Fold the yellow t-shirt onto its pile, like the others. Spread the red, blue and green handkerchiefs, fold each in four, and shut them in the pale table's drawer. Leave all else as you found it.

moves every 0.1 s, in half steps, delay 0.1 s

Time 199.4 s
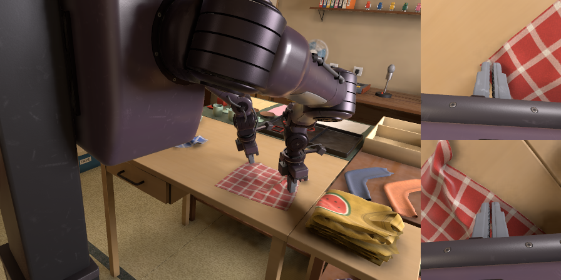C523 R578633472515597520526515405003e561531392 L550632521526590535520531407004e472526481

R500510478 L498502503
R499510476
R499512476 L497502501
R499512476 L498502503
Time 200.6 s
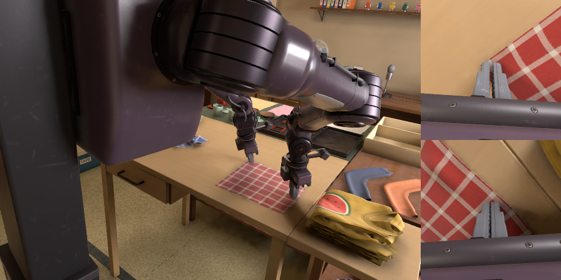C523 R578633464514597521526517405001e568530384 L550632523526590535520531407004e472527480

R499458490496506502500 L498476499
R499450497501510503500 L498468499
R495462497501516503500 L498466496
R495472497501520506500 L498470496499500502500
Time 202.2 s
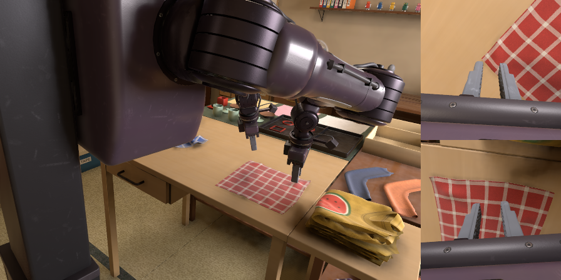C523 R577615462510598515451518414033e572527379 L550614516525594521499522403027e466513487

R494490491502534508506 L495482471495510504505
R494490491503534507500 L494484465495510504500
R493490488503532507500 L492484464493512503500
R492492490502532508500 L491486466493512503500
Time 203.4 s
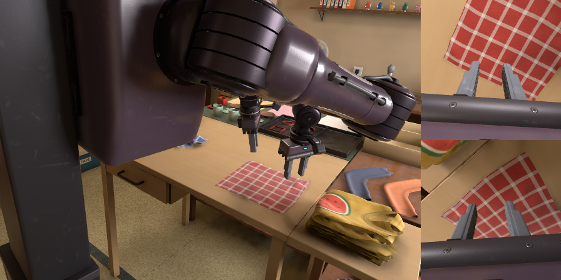C523 R573611456504599515405509470040e574531373 L546607494522598504474509404032e464506489

R492498490501522506500e502498497 L494496465496508502500
R493498488502520504500e506490494 L495498468496506502500
R495498492502516504500e504492498 L494498470496506502500
R496498495501510503500
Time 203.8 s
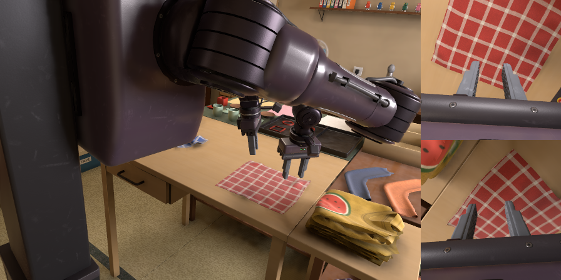C523 R572611454503599516401506486040e575530371 L545607487520598500469506405032e464505489

L496498495
hold
hold
hold
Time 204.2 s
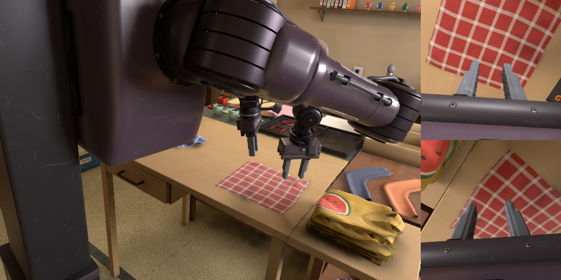C523 R571611454503599515401505489040e575530371 L545607485519598499468505405032e464505489

hold
B501502501
B503509503
B507518505
L495500504 B511526508
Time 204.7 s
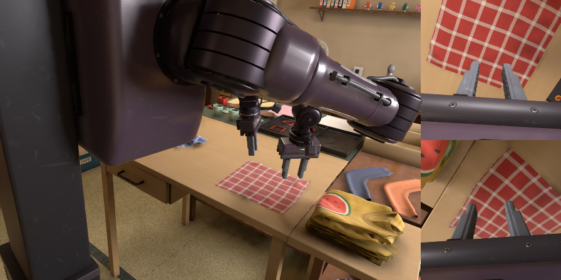C523 R570611456503599516401504488040e573530376 L544606487519598499469506405032e461505493

B514534511
B516542513
B519549515
B521554517
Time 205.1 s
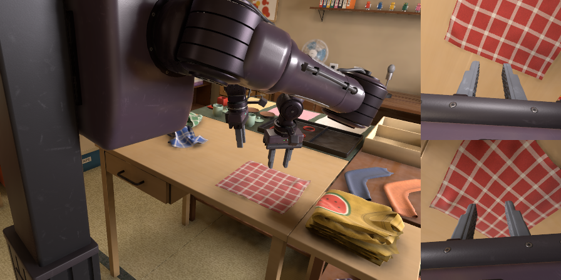C523 R560611477502599516401505484040e565530398 L532607507519598500472505404032e448505511

R497498498 B522558518
B523560519
B524562520
B524563520
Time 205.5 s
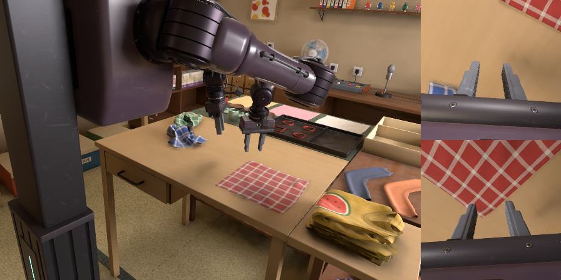C523 R541611508501599516402505479040e551530430 L512607537519598501478505403032e428505536

B524562519
B523559518
B521555518
B519550516
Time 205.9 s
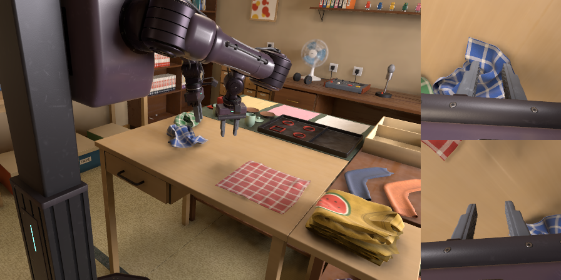C523 R521611540500599516404505473040e536530461 L490607566519598502483505402032e407505560

B517545514
B515538512
B512529509
B509521506
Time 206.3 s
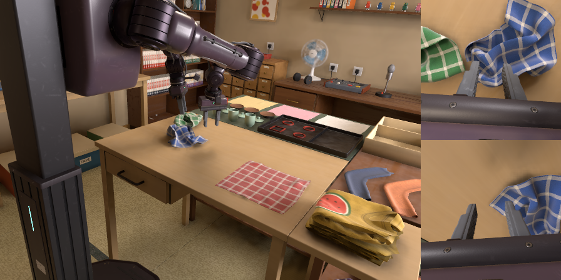C523 R505611561500599516405505469040e525530481 L473607586520598502487505401032e392505574

B505513504
hold
hold
hold
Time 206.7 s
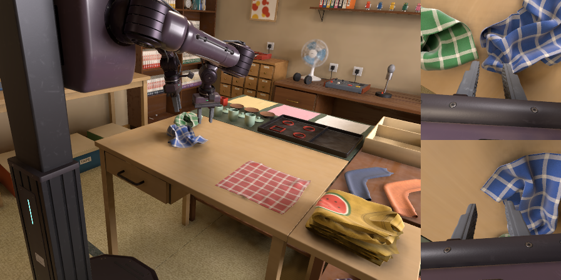C523 R501611565500599516405505468040e523530484 L469607590519598503488505401032e389505577

hold
hold
hold
hold
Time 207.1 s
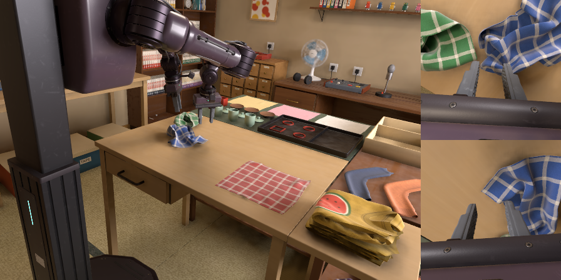C523 R502611565500599516405505468040e522530484 L469607590519598503488505401032e389505577

hold
hold
hold
R497506501 L503502502500498500497
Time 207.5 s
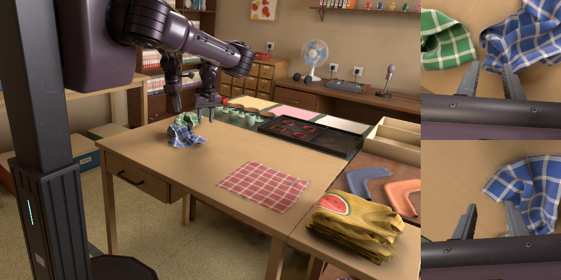C523 R501611565500599516405505468040e522530484 L469607590519598503488505401032e389505577

R496512502497498501496 L509508508500496500493
R494516501 L511510509497494501500
R494518501497498501494 L512512510497494501489
R494520501497498501500 L512512510500492500500
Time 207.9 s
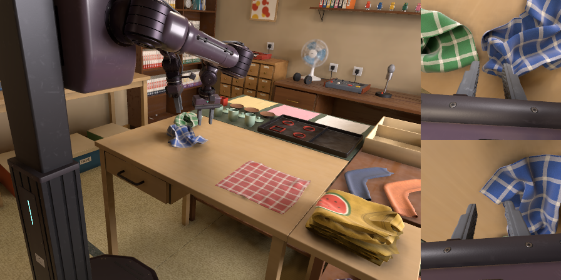C523 R501614566499599514406504467034e521531486 L471609592519598502492504400031e393508576

R493522503499498502500 L512514508500492500494
R494522501496498502500 L511516509497492501500
R494524501496496502496 L511518509497492501496
R493524503497496501500 L509520508498492499500
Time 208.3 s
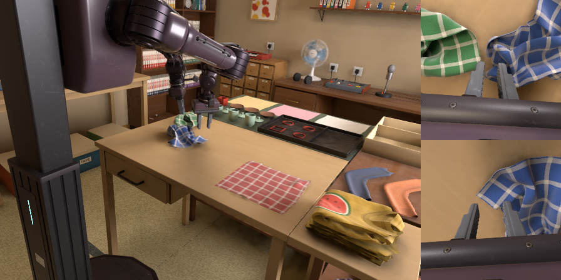C523 R500619567497599511406501465030e518533489 L475612595518598502498502400014e397511574

R493526500497498501500 L507520507498492499500
R494524501497498501500 L506520506499490502500
R494524501 L503520502499490502500
R496524499498500499500 L501520498
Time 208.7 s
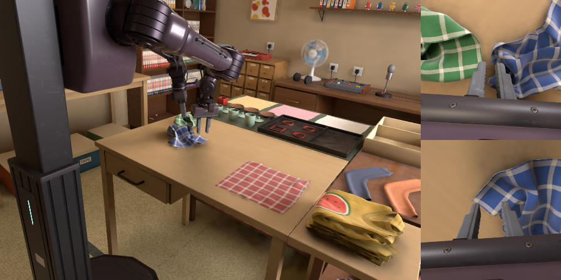C523 R499625568496600509407500463030e514535491 L477617597517598502505501400014e401515572

R497524498 L499520497500496500500
R496520499498500499500 L498518499
R497518501 L497518501
R496516499498500499500 L497516498
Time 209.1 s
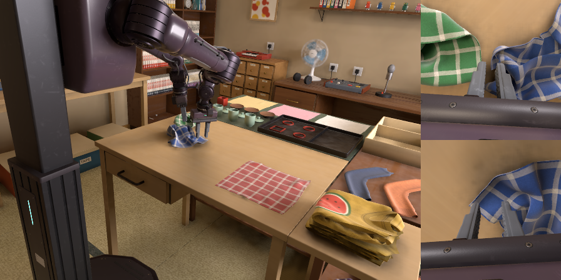C523 R498631568497600508407500463030e511537494 L477622597517599502507500400014e403519571

R497514498 L498512496
L498506496
hold
R499498497 L498498499
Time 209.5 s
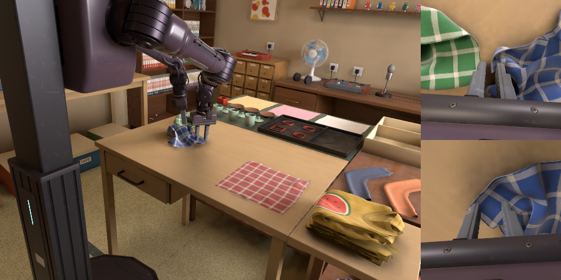C523 R498633568497600507407500463030e510538494 L477625597517599502507500400014e403520570

hold
hold
L497504498
L498508499498500499500
L498510499
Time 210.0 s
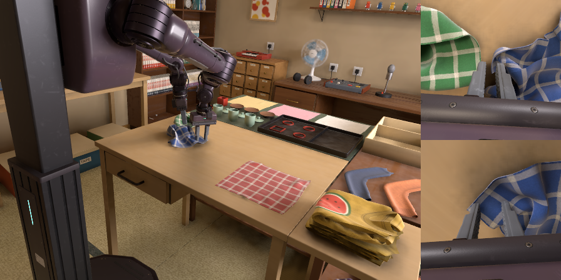C523 R498633568497600507407500463030e510538494 L477626597517599502507500400014e404521570

L498510499
L497510498
L497508498
L498508499
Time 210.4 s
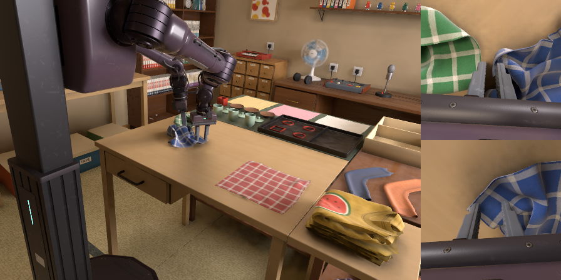C523 R498633568497600507407500463030e510538494 L477628597518598501507500400014e405523569

L498508499
L497506498
hold
hold
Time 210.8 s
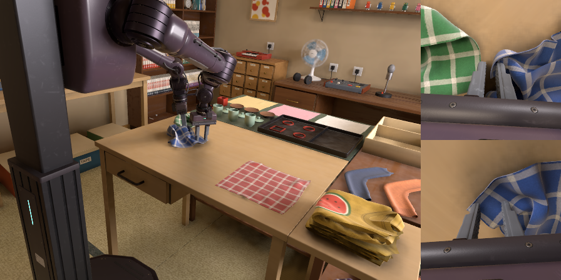C523 R498633568497600507407500463030e510538494 L477630597518598501507500400014e405524568

L497496498500500500486
hold
hold
hold
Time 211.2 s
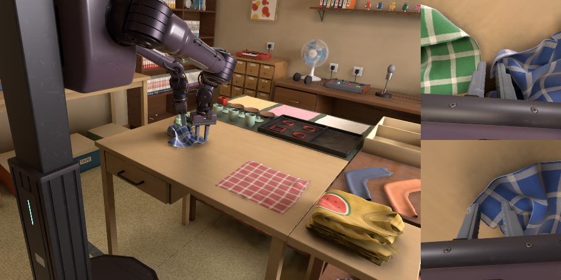C523 R498633568497600507407500463030e510538494 L477630597517598501507499400003e405524568

hold
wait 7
R498500496
R498504496
R499506497
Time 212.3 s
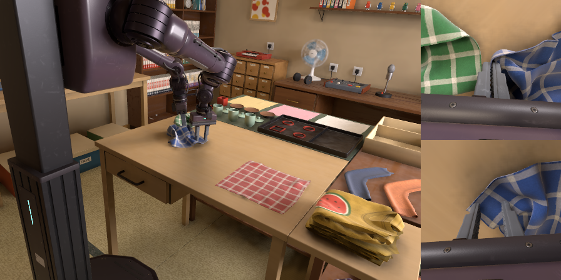C523 R498634568497600507407500463030e510538494 L477630597517598501507500400002e405524568

R498506499
R498510499
R499508497
hold
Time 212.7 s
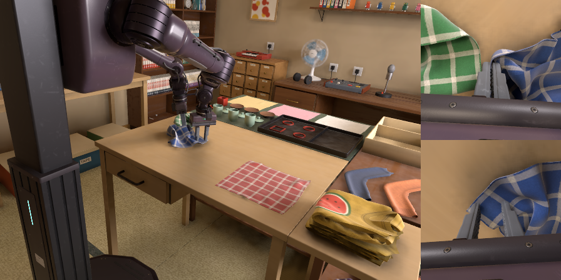C523 R498634568498600507407500463030e509538495 L477630597518598501507500400002e405524568

R499506497
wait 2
R498504496500500500495
hold
R496506495500500500490
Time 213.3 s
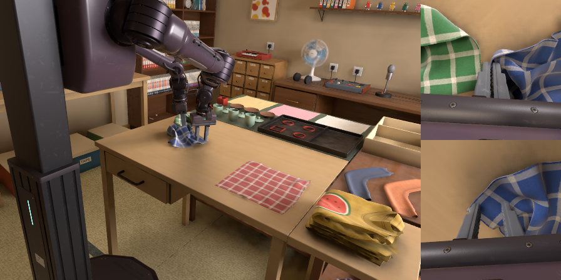C523 R498634568498600507407500463030e509538495 L477630597517598501507500400002e405524568

R494506494500500500490
R494506494499500502496
hold
R494504494500500500495
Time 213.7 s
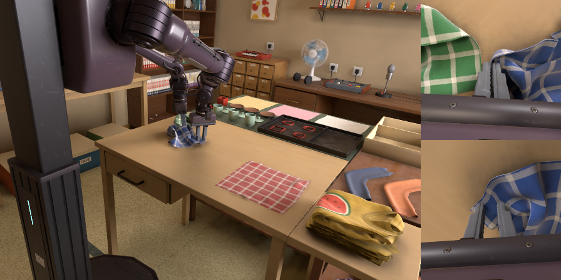C523 R497634568498600506407500463017e509538495 L477630597518598501507500400002e405524568

hold
R494506494500500500493
R494506494499500502494
R497506493499500502495
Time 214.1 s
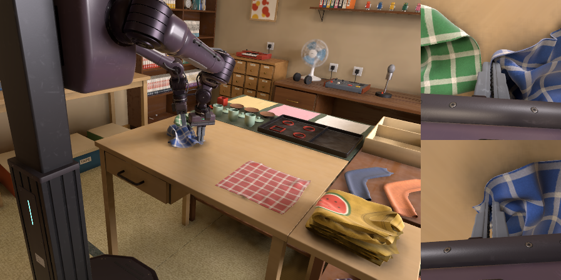C523 R497634568498600507407500464003e509538495 L477630597518598501507500400002e405524568

R497504493500500500500
R497506493
R499506494
hold
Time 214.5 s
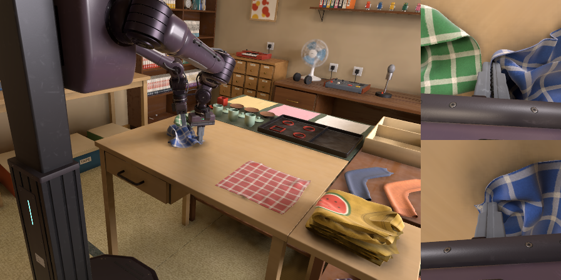C523 R496634568498600507407500464000e509538494 L477630597518598501507500400002e405524568

hold
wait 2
R499494497
R499490494
R501486496
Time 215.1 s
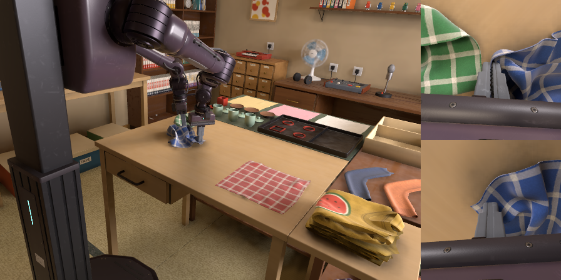C523 R497633568498600506407500464000e509538494 L477630597517598501507499400002e405524568

R499482497
R498480499 L498498496
R499482497
R499486497499500502500
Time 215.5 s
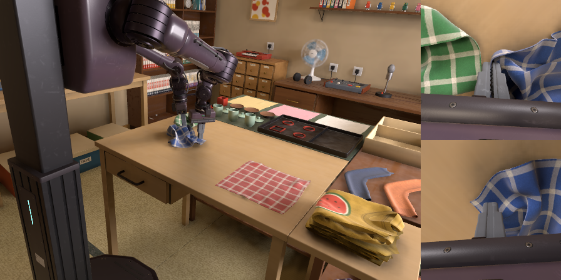C523 R497630568498600507407500464000e511537494 L477630597517598501507500400002e405524568

R499488497
hold
hold
hold
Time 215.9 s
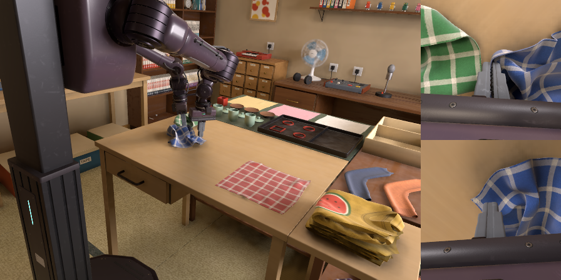C523 R497628568497600506407499464000e511536494 L477630597517598501507500400002e405524568

R501494496500494500514
R501492496498486499518
R501490496499482497500
R501490496501480498527
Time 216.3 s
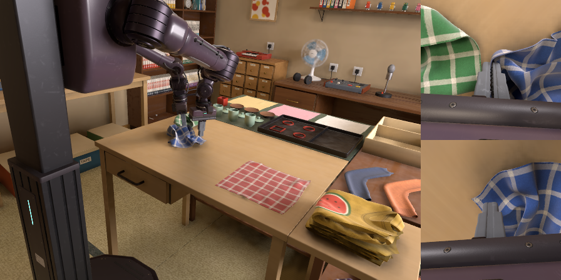C523 R497627567497600505410500456000e512535494 L477630597517598501507500400002e405524568

R503492495498480499500
R502494494498478499526
R501494496498476499500
R502494494498474499500
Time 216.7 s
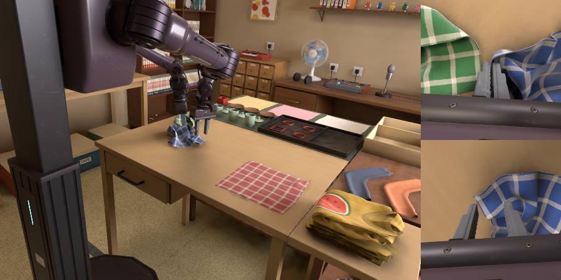C523 R498626567497600504419500441036e512534495 L477630597517598501507500400002e405524568

R502494494498472499500
R503496492498472499500
R503498492498474499500
R501498491499474497500
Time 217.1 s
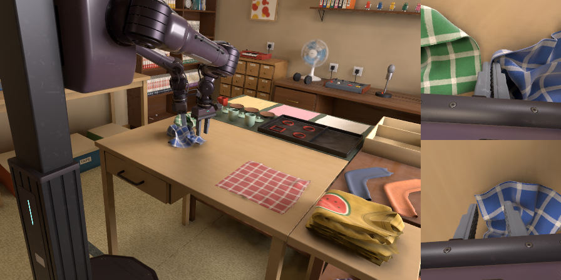C523 R499625566497600502434500425036e512532495 L477630597517598501507500400002e405524568

R500500493499474497500
R501502491499474497500
R501504491499474497500
R501508491499476497500
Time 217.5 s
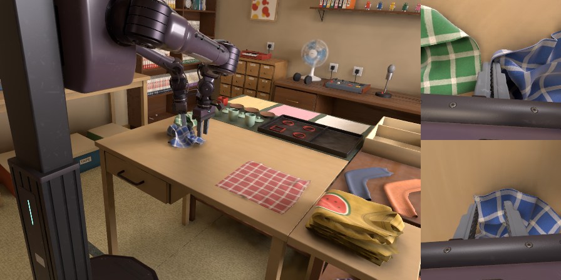C523 R499626564499600501450500413036e513531495 L477630597517598501507500400002e405524568

R500510493498480499500
R499514494498482499500
R498524496499488497500
R498532496
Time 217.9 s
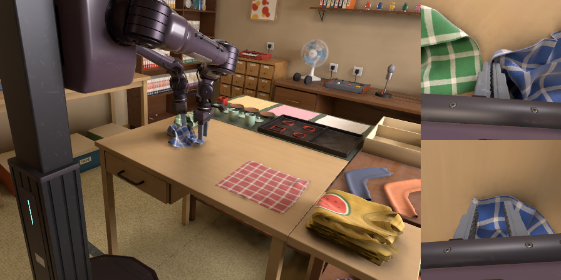C523 R500630564500600500462500407036e511532496 L477630597517598501507500400002e405524568

R497522498500498500500
hold
hold
hold
R499500497
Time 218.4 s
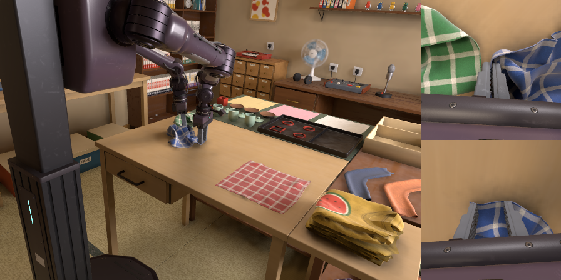C523 R499633564500600500463500407036e510533497 L477630597517598501507500400002e405524568

R499502497
R498504496
R499504497
R499506497
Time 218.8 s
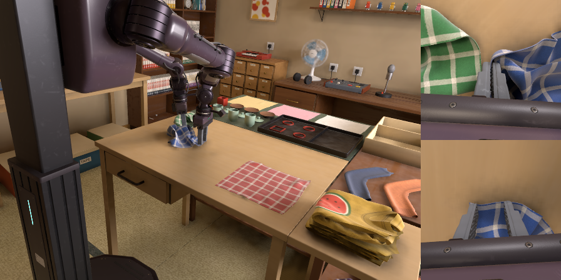C523 R499634564500600500463500407036e509534497 L477630597517598501507500400002e405524568

R499508497
hold
R499506497
R498506496500500500496
hold
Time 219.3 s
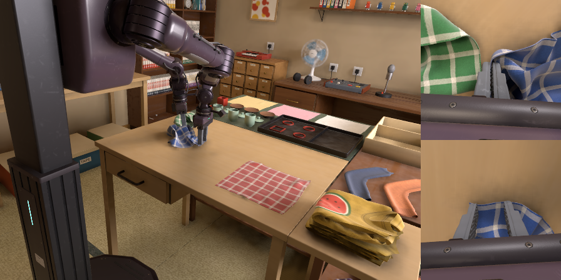C523 R499634564500600500463500407036e509534497 L477630597518598501507500400002e406524568

hold
R498504496
hold
hold
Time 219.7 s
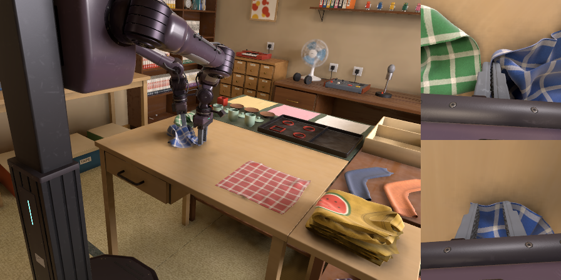C523 R499634564500600500463500407033e509534497 L477630597517598501507500400002e406524568

R499506494500500500496
hold
hold
hold
